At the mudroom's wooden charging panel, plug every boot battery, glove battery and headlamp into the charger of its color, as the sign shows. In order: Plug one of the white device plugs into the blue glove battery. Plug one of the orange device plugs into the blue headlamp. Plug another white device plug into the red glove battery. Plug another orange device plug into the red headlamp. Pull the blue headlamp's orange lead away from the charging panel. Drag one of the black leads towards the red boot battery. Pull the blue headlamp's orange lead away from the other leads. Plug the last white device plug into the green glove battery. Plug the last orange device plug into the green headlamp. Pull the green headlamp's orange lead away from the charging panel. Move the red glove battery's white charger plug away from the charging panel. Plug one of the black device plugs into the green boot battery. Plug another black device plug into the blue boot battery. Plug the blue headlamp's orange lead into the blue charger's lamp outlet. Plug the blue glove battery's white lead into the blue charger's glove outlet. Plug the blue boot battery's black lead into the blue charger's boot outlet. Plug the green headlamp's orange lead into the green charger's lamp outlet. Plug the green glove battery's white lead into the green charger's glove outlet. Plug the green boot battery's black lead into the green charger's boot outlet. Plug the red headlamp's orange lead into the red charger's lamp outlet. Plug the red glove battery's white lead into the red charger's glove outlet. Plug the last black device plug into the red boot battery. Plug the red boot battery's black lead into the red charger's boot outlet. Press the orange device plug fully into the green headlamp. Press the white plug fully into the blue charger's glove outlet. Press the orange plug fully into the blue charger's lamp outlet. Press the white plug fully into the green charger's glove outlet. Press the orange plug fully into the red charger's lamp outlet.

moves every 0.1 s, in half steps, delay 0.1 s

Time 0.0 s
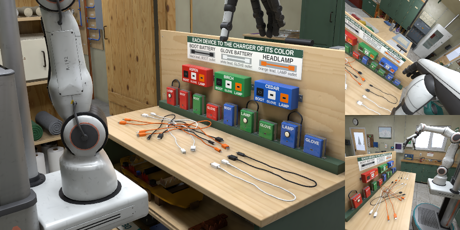C517 R553528544499600500581501558136t521485675i530648677m506649678r482650673l460647646e433495501

hold
Ri499500500m500498500
Ri497500500m500473498r500485502l500497502
Ri494500500m501437479r501441491l502469509
Ri493500499m502424446r502417458l509424494
Rm503448440r503433425l510416454
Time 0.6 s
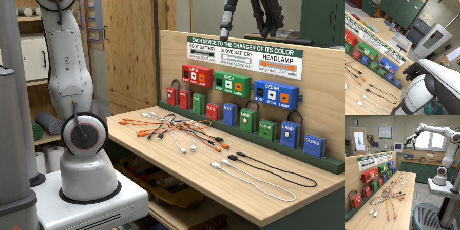C517 R553528544499600500581501558117t521484675i525648677m506597664r483604669l462623654e433495501

Rm502480459r502472437l506449436
Rm501496485r501496469l501488453
R500500500m500499491r501500493l500501483
Ri500501500r501500497l501501493
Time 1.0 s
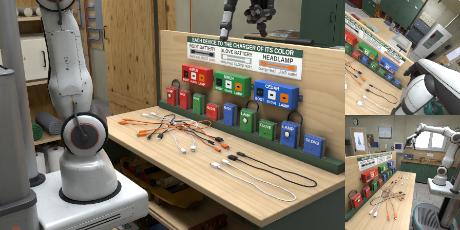C517 R553528544499600500581501558097t521484675i522643678m509562611r485557596l469554590e433495501

R504508493497506498500t500506501i500496500r500500498l501501495
R511520483493514493500t500511501i500490500
R516534477489520488500t500514501i500488500
R522542471487524484500t500513500i500489500
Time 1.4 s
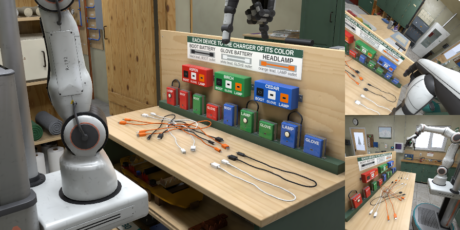C517 R555531542503600496585500552083t522493677i522635678m509562606r486557594l470555585e430495501

R526548469486526481500t500512500i500488500
R528552466488526478500t500512500i500488500
R530558462490522476500t500512500i500489500
R532562459490520472500t500511500i500495500
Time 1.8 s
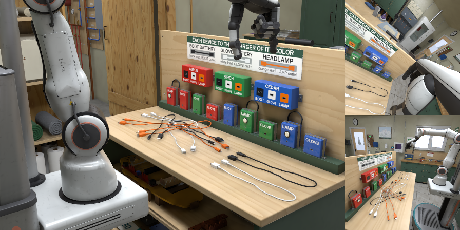C517 R562542534514598486593492536059t522510677i522619678m509562606r486557594l470555585e424496498

R535566456491518470500t500509499i499495500
R536570454494516469500t500504500i500493500m500500499r500500499
R540574452499512473500t501520498i502475497m500500496r500501496l500501497
R540576452502506475500t500501499i500500498m500501500r500501500l501500500
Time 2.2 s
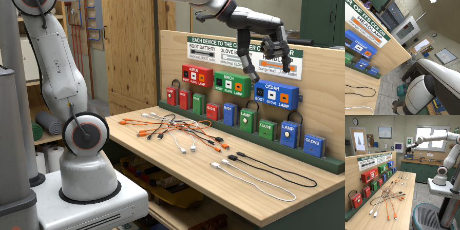C517 R570556524531592478593474524044t522520676i522610678m509562605r486557593l470555584e421497498

R537572452506502480500t500511499i500493497m500500499r500500499l501500499
R533564457510500485500t498491500i499512500m500500502r500500502l500499502
R531558461509500490500l500500501
R524546468509498494500t499492500
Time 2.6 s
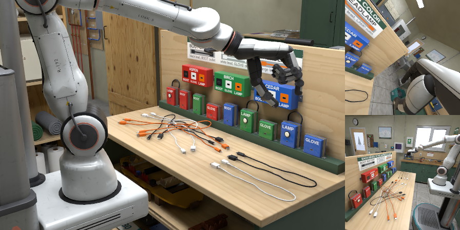C517 R579571515542589483590461521037t521526675i522607676m509562604r486557593l470555584e425496501

R516530477508498498500
R510514482506500499500
R505506489503500499500t501500500
hold
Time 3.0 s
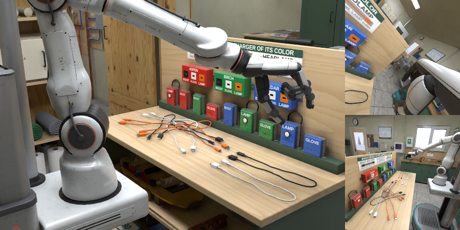C517 R583578511544589488589459520044t521521675i522612676m509562605r486557594l470556585e429495503

Rt501500500
hold
R498498499
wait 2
R494508508503496499500
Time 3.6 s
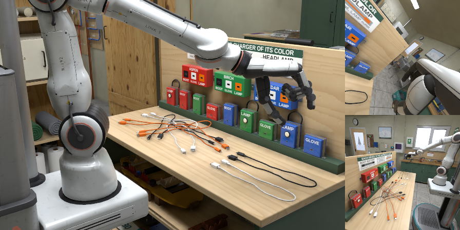C517 R583577511544589488589459520044t522521675i522612676m509562605r486557594l470556585e429495503

R489518517504494501500
R483530522506490502500
R479538532509486504500
R472552541514480507500
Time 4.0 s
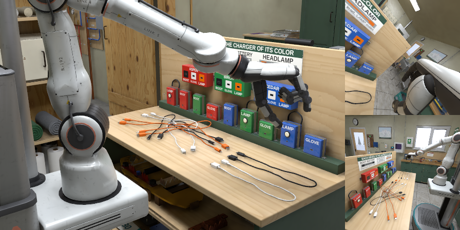C517 R580582515544590494588458523044t522521675i522612676m509562605r486557594l470556585e429495503

R468560548518478512500
R465564551519476518500
R466560550520478521500
R470558545519478522500
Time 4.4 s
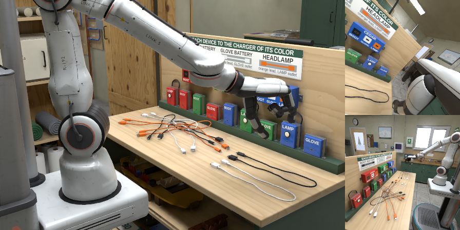C517 R573595527535593512587463533044t522521675i522612676m509562605r486557594l470556585e435495503

R474554543518478524500
R475550541517480526500
R474548538515482527500
R478544536514482526500
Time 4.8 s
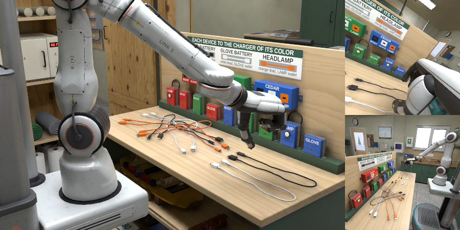C517 R565606537515595527587474542044t522521675i522612676m509562605r486557594l470556585e447494503

R478542536511480527500
R479540534510480528500
R479540534508480527500
R482538534507482526500
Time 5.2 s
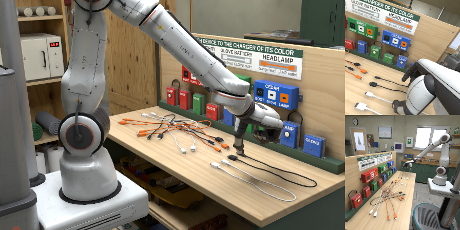C517 R559616545490593535584489553044t522521675i522612676m509562605r486557594l470556585e462497503

R483534532504482527500
R489522519503488517500
hold
hold
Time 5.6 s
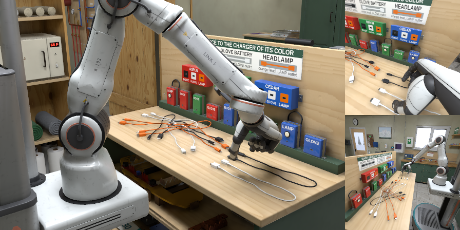C517 R556622551472590535579500562044t522521675i522612676m509562605r486557594l470556585e471499503

hold
hold
R498498499
hold
hold
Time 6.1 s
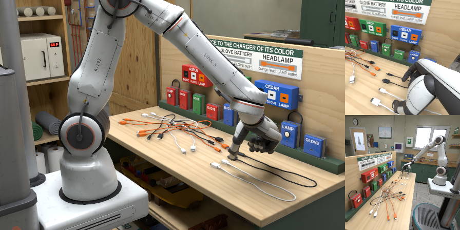C517 R555622550473590536579499561044t522521675i522612676m509562605r486557594l470556585e471499503

hold
R492502512501498498500
R487506527503496495500
R481510538504494493500
R478512543507492493500
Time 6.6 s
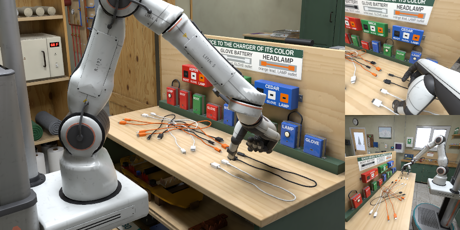C517 R554623554474590536578497563044t522521675i522612676m509562605r486557594l470556585e471499504

R474516550508492491500
R474520553509492490500
R477522545509494490500
R483524532507494493500
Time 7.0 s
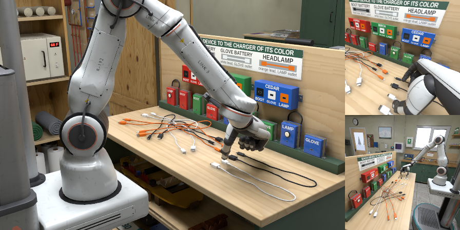C517 R549627565478589539573488568044t522521675i522612676m509562605r486557594l470556585e473500507

R490528518505496496500
R495528504
R486518488
R475506480
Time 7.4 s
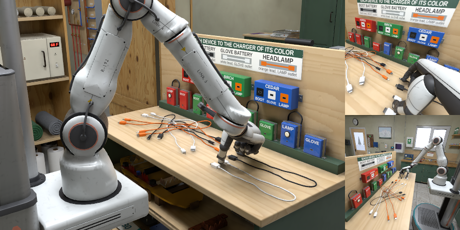C517 R547633569479589541571485569044t522521675i522612676m509562605r486557594l470556585e477502508

R467500478t498498500
R467500478t497497500
R468500476t497496500
R466502475
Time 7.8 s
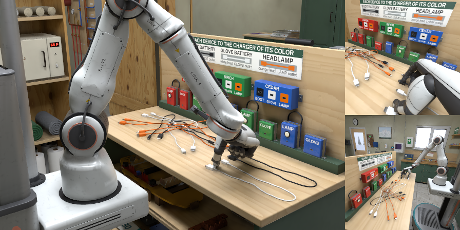C517 R541633564480589542571484568042t521524675i522612676m509562605r486557594l470556585e472500506

R465502477
R468500479t498496500
R480484487
R492470494t499498499
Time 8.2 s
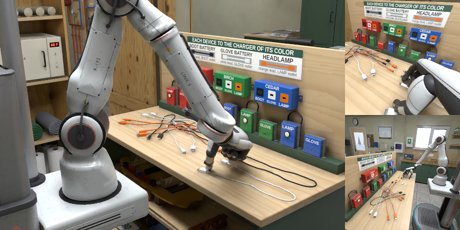C517 R535632560480589542571484568044t520521675i522612676m509562605r486557594l470556585e467498504

R506476502492500509500t502500500
R516492506483498518500
R523500506481498521500
R523500506481500521500t501500501
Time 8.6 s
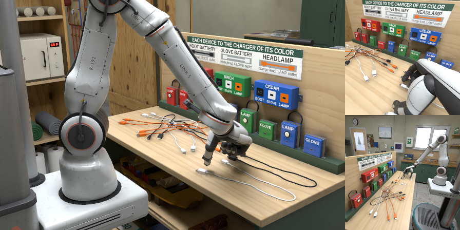C517 R536629560472589535572495570045t521520675i522612676m509562605r486557594l470556585e466498505

R521500505480500518500
R519502503482500517500
R511512502489500509500
R503522499
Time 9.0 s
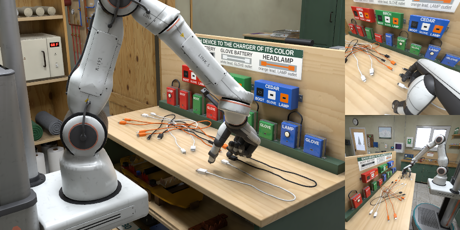C517 R540630560459588523571515569045t522520676i522612676m509562605r486557594l470556585e471500508

R488518492
R478506485
R473498482
R476494482t500501499i500498495
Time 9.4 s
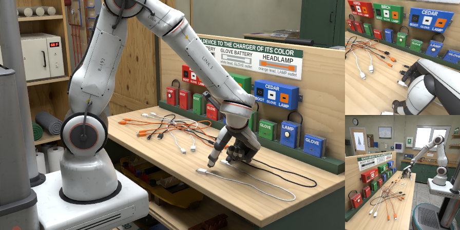C517 R537633558459589523571515569045t522520676i522612676m509562605r486557594l470556585e470499507

R485482487t500505493i501492485
R495472497t501510484i502489481
R507482500501500498500t501508483i502490487
R517498500506500494500t500503490i501490495
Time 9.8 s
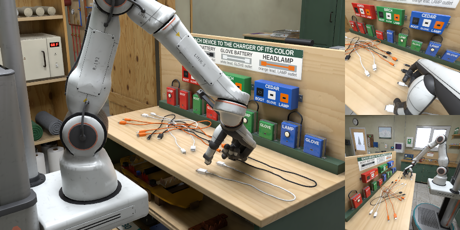C517 R535629556460589523571514569030t523529664i523600659m509562605r486557594l470556585e466498506

R521508497507500493500t501506494i501494499
R522508496508500491500t501511497i500495500
R524508497508500491500i500495500
R523508498508500491500t501506499i500496500
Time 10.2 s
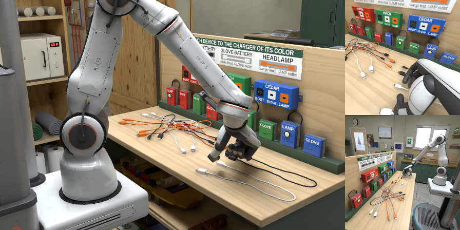C517 R540630556465590528572507569017t524538655i524593657m509562605r486557594l470556585e470499506

R521508497508500491500t500501500
R519508496507500493500t500501500
R512506496505502496500t500502500
Rt500500499i500497499
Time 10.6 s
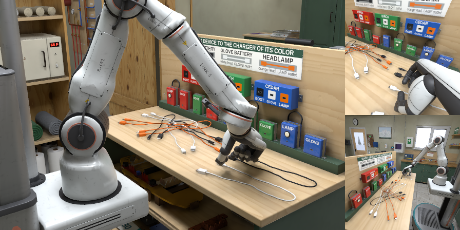C517 R545632556470590532572499570012t524542655i525590657m509562605r486557594l470556585e475501505

R497498501501500498500t501505497i501493497m500500497r500500497l500500497
Rt500501499i500498499m500500501r500499500l501500500
Rt501505499i501496499m500500498r500500498l501500498
Rt500499502i500503502m500501502r500500502l500500501
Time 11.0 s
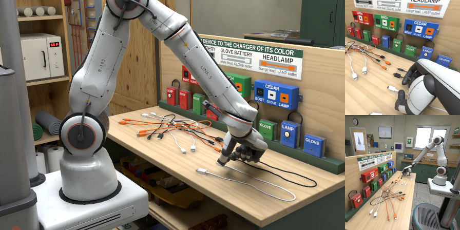C517 R545632556471590533572498570007t525545653i525587655m509561604r486557593l470556584e475501505

R497500501t500496501i499506501l500500501
R488506511500498500500i499506501
R480512523500496500500m500500501
R474516528500496500500
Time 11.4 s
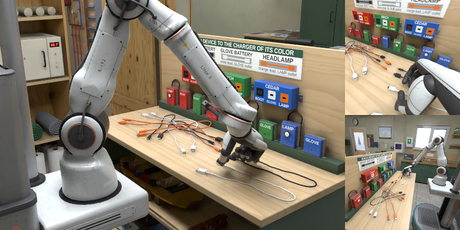C517 R544633557470590533571498570013t525542654i525592657m509562605r486557594l470556584e475501506

R478520526500496500500
R486524514
R495524504
R498520499
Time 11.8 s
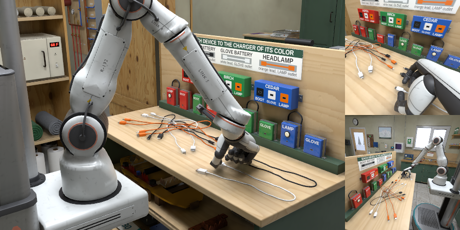C517 R540638562469590532569498572014t525541654i525592657m509562605r486557594l470556584e478502507

R498516499
R500512500
R500514500t499500501
R498514499t498500502i499501501
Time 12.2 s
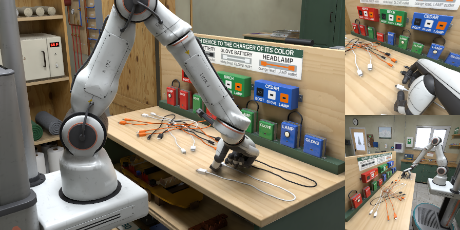C517 R540640562469590532569498572014t526541653i525591656m509562605r486557594l470556584e479503507

hold
R497514501t497500503
Rt496500503
Rt495500503
R497508501i499502502
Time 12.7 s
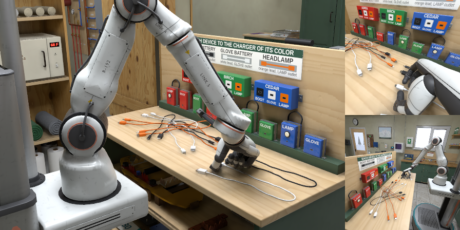C517 R540640561469590531569499572013t527542654i525591656m509562605r486557594l470556584e479503507

R496504502t496502502i499499502
R497504501t497504501i500496501
Rt499504500i501495500
R499506502t499504500i501494500
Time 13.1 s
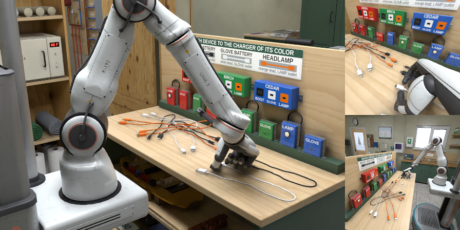C517 R540640561469590532570499572010t525544655i525589657m509562605r486557594l470556584e478502507

Ri501495500
Ri500495500
Rt498503500i500495500
Rt498503500i500495500
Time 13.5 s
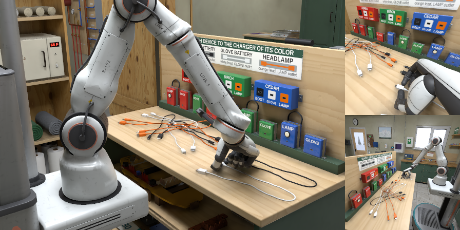C517 R540640562469590532569499572005t526546654i526583657m509562605r486557594l470556584e479502507

Rt499504500i501495500
Rt499500500i500499499
Rt499502499i500498498m500500498r500500498l500500499
Rt499505498i500495497m500499495r500500496l501500496
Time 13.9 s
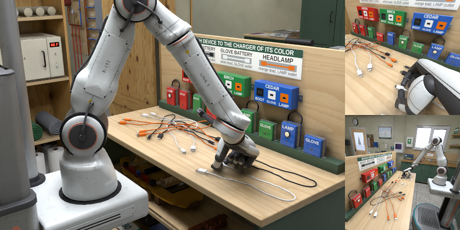C517 R540640562469590532569498572002t526548654i526580657m509562605r486557594l470556584e479502507

Rt499507498i501494497r500500496l501501496
Rm500500495r500500496l501501496
Ri501494497m500500495r500500496l501501496
Rm500500496r500501496
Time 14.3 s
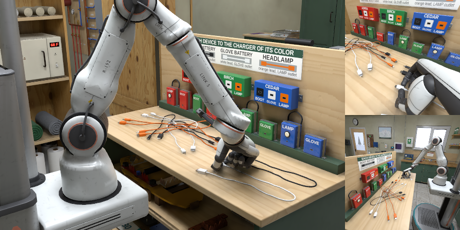C517 R540640562469590532569498572000t526548653i526579656m509561599r486557589l470557580e479502507

Rt500507498m500500496r500501496l500501497
R500500500t500509497i502491496m500500496r500501496l500501497
R500490500t501517493i503485492m500501497
R500478500t502523489i504479487m500501497r499501497l500501498
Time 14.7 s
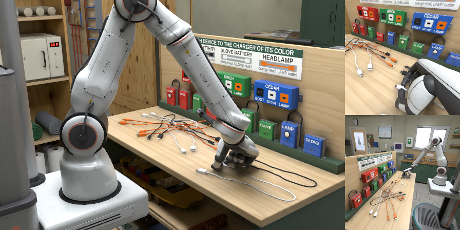C517 R540640562469590532569498572000t525549654i526579656m509561593r486558583l470558575e478502507

R501466498499506497500t502519492i504482490m500501497r499501497l500501498
R504460498498512499500t501514494i502486492m500501496r500501497l500501497
R509458497497522498500t501511495i502489494r500502497
R519462493495532497500t502513494i503486492m500502498l500501499
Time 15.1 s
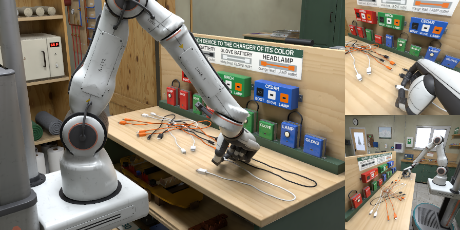C517 R541633562472590533574498567000t525550654i526579657m509563589r486559580l469559572e469499507

R524466492493536496500t502516493i503484491m500501500r499502499
R529472493495536497500t502518491i504482489
R532474492497536498500t502520490i504480488
R534476492497536498500t503523489i505478486r500501500
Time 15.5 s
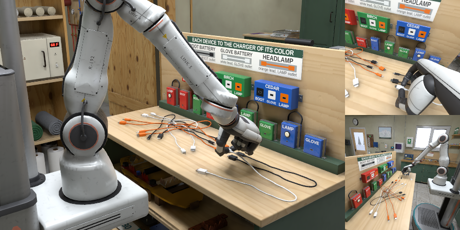C517 R548626560483592536589498545001t525550654i526579657m509564588r486561579l469560572e458496506

R536474490498536496500
R537476491498536496500
R537480491499536497500t503522488
R539482492501538498500
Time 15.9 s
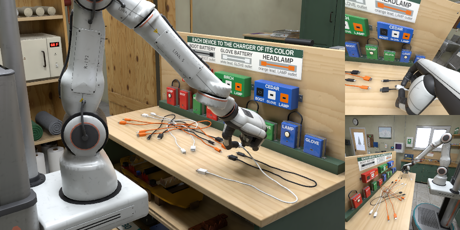C517 R556621558495592538598497519001t525550654i526579657m509564589r486561579l469560572e453495506

R538486490500538500500
R541490489500536500500
R541494489500536500500
R538500490500536500500
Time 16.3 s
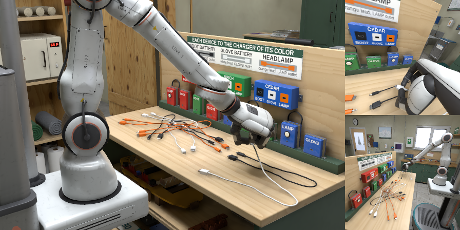C517 R566619556505592539600498492001t525550654i526579657m509564589r486561579l469560572e454495507

R538502490500536500500
R538506490501534503500
R538506490500532500500
R534510489500534500500
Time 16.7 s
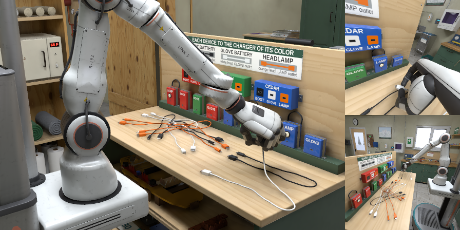C517 R575620554514592537594500466001t525550654i526579657m509564589r486561579l469560572e460496510

R534510489500534500500
R536510490500534500500
R533512491500534500500
R533510491500534500500
